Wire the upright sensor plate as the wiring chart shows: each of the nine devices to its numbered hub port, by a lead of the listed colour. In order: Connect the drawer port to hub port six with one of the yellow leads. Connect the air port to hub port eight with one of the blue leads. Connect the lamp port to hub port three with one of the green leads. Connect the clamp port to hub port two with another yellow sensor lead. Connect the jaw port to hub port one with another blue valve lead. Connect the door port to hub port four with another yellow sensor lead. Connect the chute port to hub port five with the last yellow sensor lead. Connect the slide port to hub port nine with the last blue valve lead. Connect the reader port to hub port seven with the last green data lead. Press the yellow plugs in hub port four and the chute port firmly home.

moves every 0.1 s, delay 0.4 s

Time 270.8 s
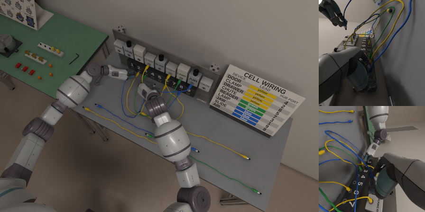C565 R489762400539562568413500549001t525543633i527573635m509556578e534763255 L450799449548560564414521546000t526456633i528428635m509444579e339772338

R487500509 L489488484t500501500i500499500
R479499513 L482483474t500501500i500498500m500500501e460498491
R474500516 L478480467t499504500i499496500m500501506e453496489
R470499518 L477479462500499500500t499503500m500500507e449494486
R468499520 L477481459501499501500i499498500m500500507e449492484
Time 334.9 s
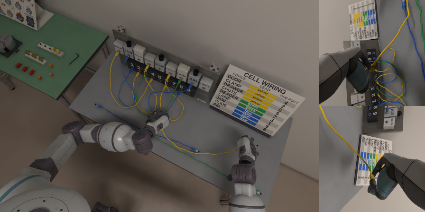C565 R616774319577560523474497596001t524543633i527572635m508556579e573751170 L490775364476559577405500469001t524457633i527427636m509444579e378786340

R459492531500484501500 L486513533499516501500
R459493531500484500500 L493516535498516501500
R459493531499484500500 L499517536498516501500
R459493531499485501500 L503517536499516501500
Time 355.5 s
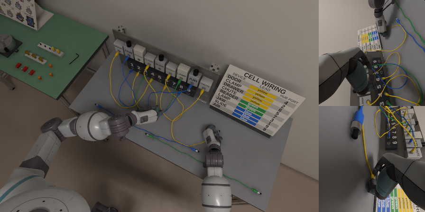C565 R585817350565561545448492585000t524544632i527573635m508554589e556787192 L485764368508562578400507506010t524463633i526420635m509446592e356782342

R494480497t501505498i500495497m500500496
R494482497m500500496
R496489498i501495498m500501497
R499496499
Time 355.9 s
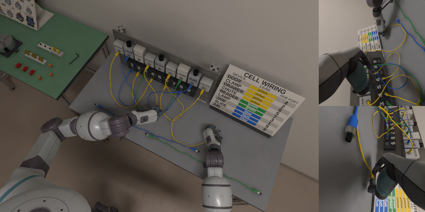C565 R584812349565561545448493585000t524543632i527573635m509554583e557785191 L485764368508562578400507506010t524463633i526420635m509446592e356782342

hold
hold
R495490497 L496500503t500499500i500502500
R491478493 L492500506500501500500i500501500
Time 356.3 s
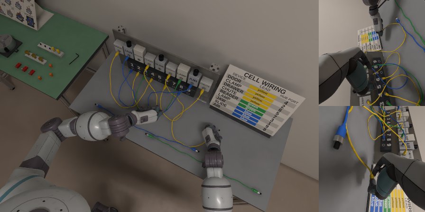C565 R582807348565561545448493585000t524543632i527573635m509555579e558784190 L485764368508562578400507506010t524463633i526420635m509446592e356782342

R487468490500499500500 L489500508t500495499i500505498m500500498
R483463489499498500500 L487501508500501500500t500498500i500501500m500500501
R480460489499497499500i501494497m500501500 L485501510500501500500t500497499i501504499m500500499
R477461490499496499500t501507497i501493496 L483501512t500502501i500499501m500500501
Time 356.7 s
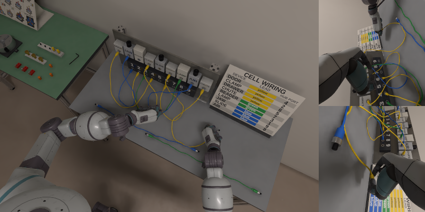C565 R581804347565561545448493585000t524543632i527573635m509555579e558784190 L484764369508562578400506506009t524463633i526421635m509446592e355782342

R473464493499496499500t501509497i501491496 L481501514500502500500t499500500i500501500
R467467497499496500500t501510496i501490495 L480501514t500501501i500498501
R462473503499496500500t502511495i502489494 L480500514500502500500
R458480507499495499500t502512494i503488493 L480501514i500499500
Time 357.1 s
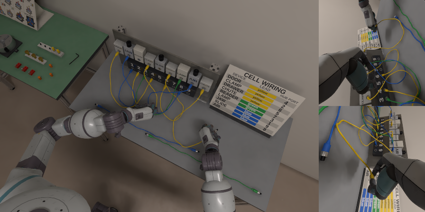C565 R572787342564560547444494583001t524543632i527573635m509556579e563776186 L477765373510561578400507507004t525460632i527424634m509446592e345779342

R456488511499495499500t502511495i502489494m500500499 L480502514500502500500
R455493514499495499500t501507497i501493496 L480501514500502500500
R455496516499495500500t501504498i500495497 L480500515500502500500
R455498517499495500500t501505498 L480501514499502500500
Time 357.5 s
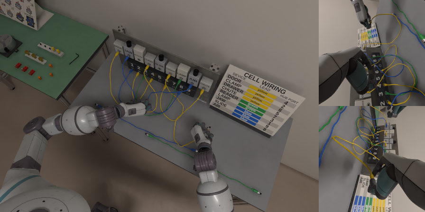C565 R559776342562561550440495580001t524544633i527573635m509556579e564775189 L470764378512561578401507510006t524461633i527423635m509446592e337776341

R456499517498495499500 L480501514499502500500
R455499517499495499500 L480501514500502499500
R455498516499495499500e483515535 L480501514500502499500
R455499516499495500500e482514535 L480500514500502500500
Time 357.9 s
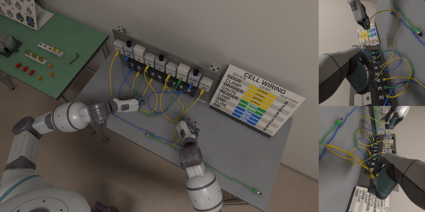C565 R538773349558560554434497575001t524543633i527573635m509556578e561781204 L461765385514562578401506513006t524461633i527423635m509446592e323770339

R455498517499495499500 L480500514500502500500
R455499517499495499500 L480501514500502500500
R455499517499495499500 L480502514500502500500
R456499517499495499500 L480501514500503500500
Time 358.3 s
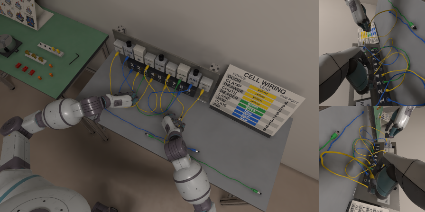C565 R521773355556560557429500570001t524543633i527573635m509556578e556785215 L454765390516562577401507515006t524461633i527423635m509446592e315766337

R457500518499495499500 L480500514
R457502520499495500500 L480500514500502500500
R460505525499495500500 L480501514500502500500
R465509529499495499500 L480501514500502500500
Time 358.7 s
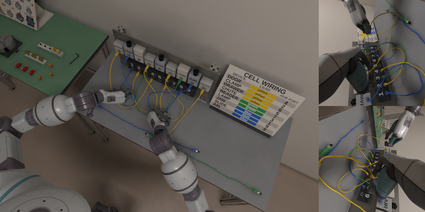C565 R500772364552560560424502565001t524543633i527573635m509556578e546790234 L444766396519561577402507519006t524461633i527423635m509446592e303758334

R474514534499495499500 L480501514499502499500
R484518538500495499500t500506497i501493497 L480501514499502500500
R494521540500495500500t501508496i502492496 L480501514500502500500
R502522541500495500500t501509496i502491496 L481501514500502500500
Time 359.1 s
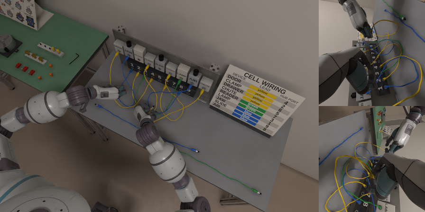C565 R483774374549561563419504559001t524543633i527573635m509556578e537791248 L436766402521561576403506521006t524461633i527423635m509446592e295750331

R509522541500495500500t501510495i502489495 L482501513500502500500
R514521541500495499500t502512495i502488494 L482501512500502500500
R518520540500496499500t502512494 L484501511
R520519539500496500500 L485500511500501500500
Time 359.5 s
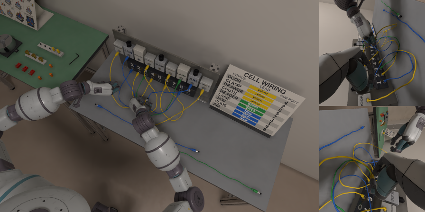C565 R478781389546561565416505554001t524544632i527573635m509556578e533790255 L429766407523561575403507524006t524461633i527423635m509446592e290745329

R520518537 L488500509
R521517535 L488500508500501500500
R518515530t502513494i502486493 L490501507
R515511524 L491500506
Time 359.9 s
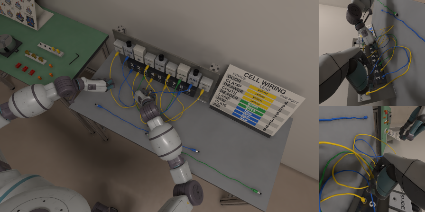C565 R484790406543561567413507549000t524544632i528573635m509556578e531786262 L422767412525562575404507526006t524461633i527423635m509446592e285739327

R512509518 L493500504500501500500
R509507513t502512495i502488494 L494500504
R505503507t501508497i501491496
Rt501506498i500493497
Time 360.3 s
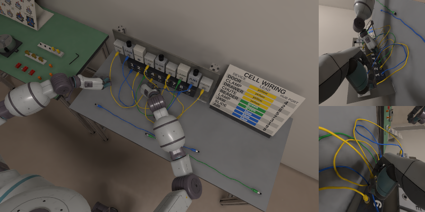C565 R492797421542561567412507548000t524544632i527573636m509556578e529781270 L417767416526562574404507527006t524461633i527423635m509446592e283735325

hold
hold
hold
R501501502
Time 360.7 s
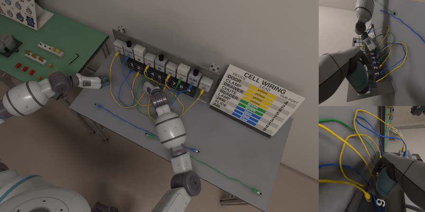C565 R494799424542561567412507548001t524543633i527573636m509556578e528780272 L415767417526562574404507528006t524461633i527423635m509446592e282734325

R502502504
R502501504
R502501504
R502500503
R501500503
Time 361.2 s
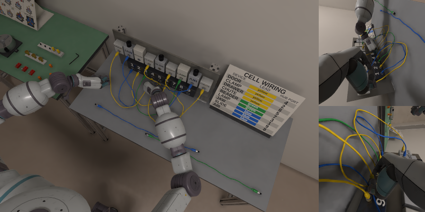C565 R494799425542561568413507548001t524543633i527573636m509556578e528780272 L415767417526562574404507528006t524461633i527423635m509446592e282734325

R501500503
R501501503t501507497i501493496
R502501503t502509496i502491495
R502502503t502510496i502490495
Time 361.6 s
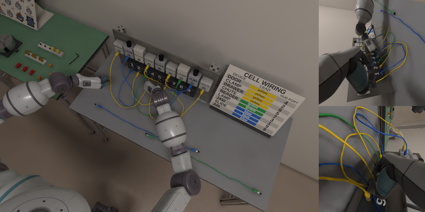C565 R495799426542561568412507548001t524543633i527573636m509556578e528779273 L415767417526562574404507528006t524461633i527423635m509446592e282734325

Rt502512495i502489494
Rt502513494i502488493
Rt502514493i503486492
hold
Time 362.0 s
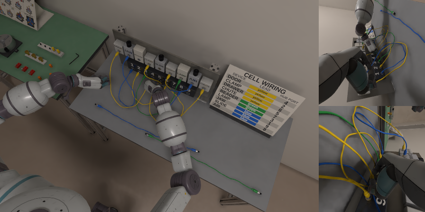C565 R495799427541561568412506548001t524543633i527573636m509556578e528779273 L415767417526562574404507528006t524461633i527423635m509446592e282734325

Rt502516493i503485492
R501502503t503517492i503484491
R502503504
hold
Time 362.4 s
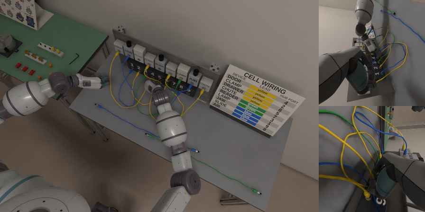C565 R496799427541561568412506548001t524543633i527572636m509556578e528778274 L415767417526562574404507528006t524461633i527423635m509446592e282734325

R500503504
hold
R500503504
hold
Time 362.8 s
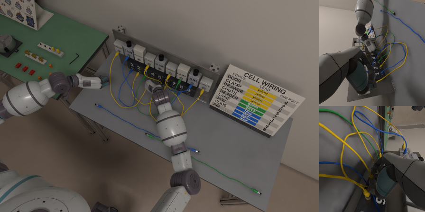C565 R496799428541561568412506548000t524543633i534571636m509556578e528778274 L416766416526561574404507528006t524461633i527423635m509446592e282734325

R500504505
R501504506
R502504507
R503504509
R503504510
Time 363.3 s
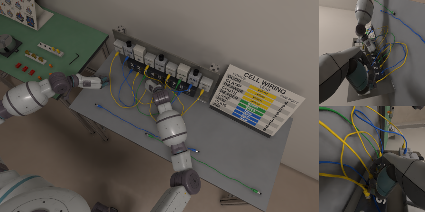C565 R496799428542561568413506548000t524543633i535570635m509556578e528778274 L415766416526561574404507528006t524461633i527423635m509446592e282734325

R503504511
R504504511
R504504511
hold
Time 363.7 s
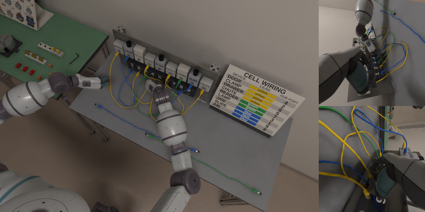C565 R497799429541561568412506548000t525543633i535570635m509556578e528777275 L415766416526561575404507528006t524461633i527423635m509446592e282734325

hold
R503505510
hold
hold
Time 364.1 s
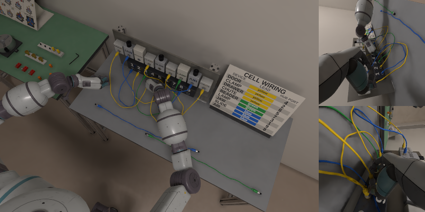C565 R497799429541561568412506547000t525543633i535570634m509556578e528777276 L415766416526561575404507528006t524461633i527423635m509446592e282734325

R504505511
R505506513
hold
hold
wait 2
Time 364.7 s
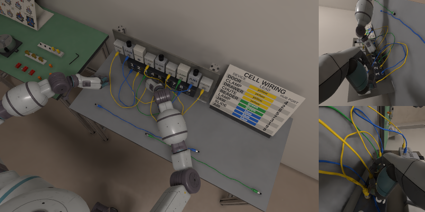C565 R497799430540561568412506547000t524543633i535570634m509556578e527776276 L415766416526561575404507528006t524461633i527423635m509446592e282734325

R501503505500501499500t503516493i495489494m500500502
R499501500500500500500t502509496i493496497m500499506
R497500495t502500499i493503500m500497510
R496500491500502499500t503497500i496506500m500499509
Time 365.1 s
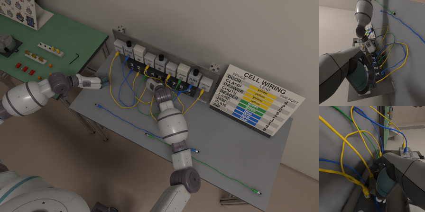C565 R498799430540561568412506546000t523543633i535569634m509556578e528776276 L415766416526561575404507528006t524461633i527423635m509446592e282734325

R494500486t503497500m500501508
R494501485499502499500i499504500m500501506
R497501490t502498500m500500503
Rt500499500i499500500
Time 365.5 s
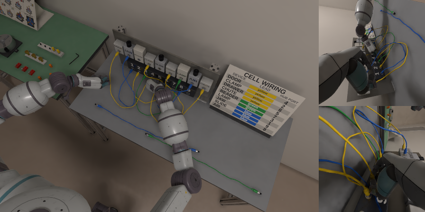C565 R497799429539561569411506545001t522542633i527573635m509554586e529777274 L415767417526562574404507528006t524461633i527423635m509446592e282734325

Ri500499500
Rt499500500
hold
Rt500502500i500499500
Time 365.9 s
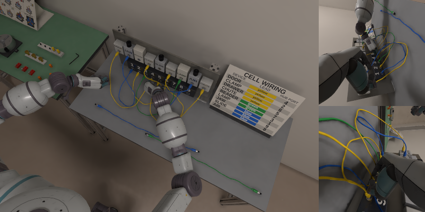C565 R495799424541561568412507547006t525540633i526578635m509554593e529780271 L415767417526561574404507528006t524461633i527423635m509446592e282734325

Rt500505500i501495500
hold
R500500501t500504500i501495500
Rt500498500i500499500
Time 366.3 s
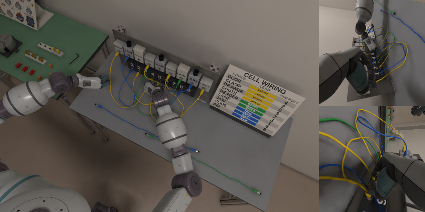C565 R495799424541561568412507547006t524540633i526577635m509554592e529780271 L415767417526562574404507528006t524461633i527423635m509446592e282734325

Rt500502498i500496498m500500499
Rt500503498m500500498
R498501501m500500497
R497501503t500504499i501496498m500500497
R498501504i501495498m500500497
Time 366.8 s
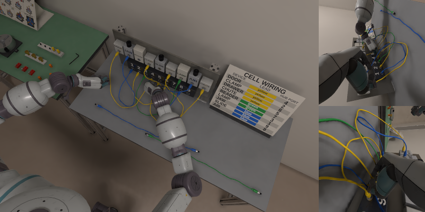C565 R495799424541561568412507547000t524543633i527573636m509554592e529780272 L415767417526562574404507528006t524461633i527423635m509446592e282734325

R501500505t500505499
R503500507t500505498i501494497m500500498
R504501508
R504501507t501507497i501494497m500500498
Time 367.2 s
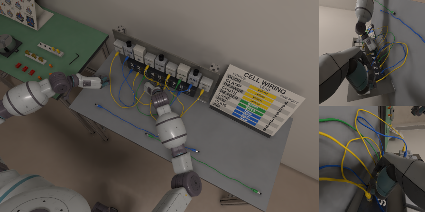C565 R494800424541561568412507547000t524543633i527573635m509554589e529780272 L415767417526562574404507528006t524461633i527423635m509446592e282734325

R504502505
R504502505t501508497i501493497m500500498
hold
Rt500509497i501492497
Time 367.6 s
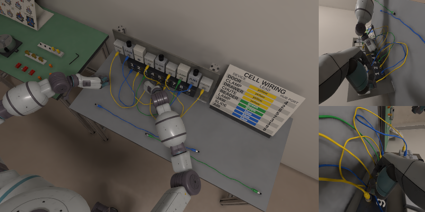C565 R494799426541561568412507547000t524543633i527572635m509554587e528779273 L415766416526561574404507528006t524461633i527423635m509446592e282734325

Rt501510496m500500499
Ri502491496
Rt501511495i502490495m500500498
hold
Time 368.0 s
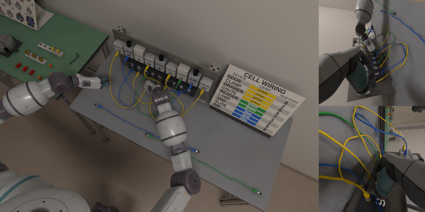C565 R495799427541561568412507547000t525543633i527571634m509554585e528778274 L415766416526561574404507528006t524461633i527423635m509446592e282734325

R503503504t501512495i502489495
R503502505
Rt501513494i502488494m500501499
R504503505t501514493
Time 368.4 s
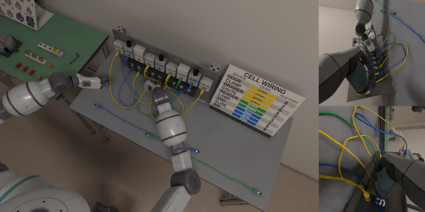C565 R495799427541561568412507547000t524543633i527571635m509554583e528778274 L415767416526561574404507528006t524461633i527423635m509446592e282734325

R503503504t501515493i502487493m500501498
hold
hold
R503503505t502516492i503486492m500500499
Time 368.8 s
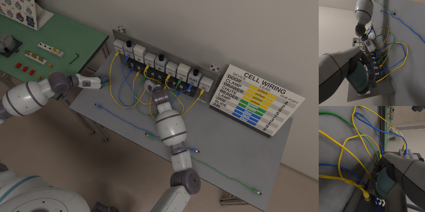C565 R495799428541561568412507547000t524543633i527571635m509555582e528778275 L415766416526561574404507528006t524461633i527423635m509446592e282734325

R504503506
hold
hold
Rt502517492i503485491m500500499
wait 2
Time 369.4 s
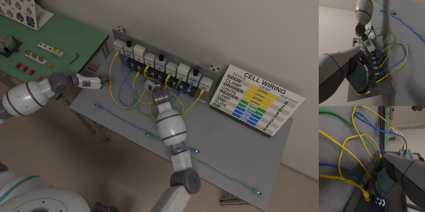C565 R495799428541561568412507547000t525543633i528571635m509556580e528777275 L415766416526561574404507528006t524461633i527423635m509446592e282734325

Ri492486491
hold
hold
Ri498484490
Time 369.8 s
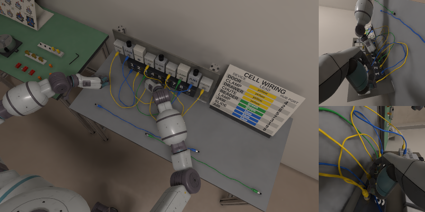C565 R496798429541561568412507547000t525543633i539570636m509556579e528777275 L415766416526561574404507528006t524461633i527423635m509446592e282734325

hold
hold
hold
R500500502
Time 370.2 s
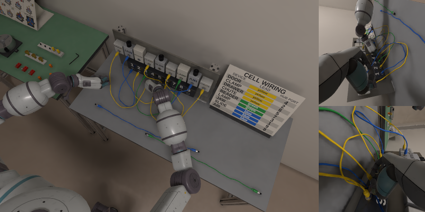C565 R496799428541562568412507547000t522545632i531571637m509556579e528777275 L415766416526561574404507528006t524461633i527423635m509446592e282734325

R499500500
R499500500
hold
Rt505517492i501483490
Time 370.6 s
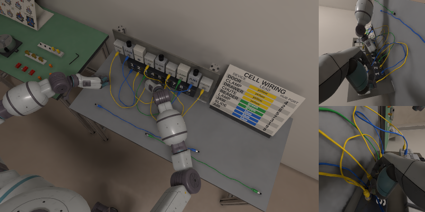C565 R496799428540561568412507546000t522544633i530571636m509556579e528777275 L415766416526561574404507528006t524461633i527423635m509446592e282734325

hold
hold
Rt505518491
hold
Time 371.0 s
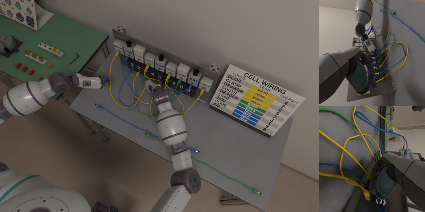C565 R496799428541561568412507546000t522544633i530571637m509556579e528777275 L415767417526562574404507528006t524461633i527423635m509446592e282734325

R500500501
R500499501
R500498501
R500497501
R500496501t504517491m500500499
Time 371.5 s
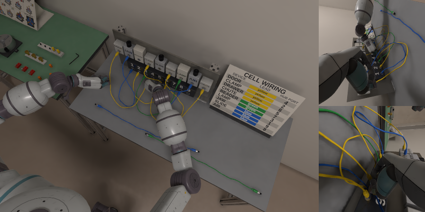C565 R495799428541561568412507547000t522544634i527570636m509556579e528778275 L415767417526562574404507528006t524461633i527423635m509446592e282734325

R500496501t503516492i503485491
Rt503517491
Rt502513493i502489494
R500500500
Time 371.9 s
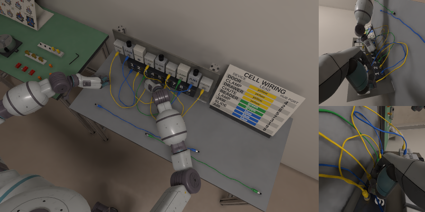C565 R495798428541561568412507547000t523545634i527570636m509556579e528777275 L415767417526562574404507528006t524461633i527423635m509446592e282734325

Rt503513493
Rt503513493i501488494
hold
Rt503514493i501488493
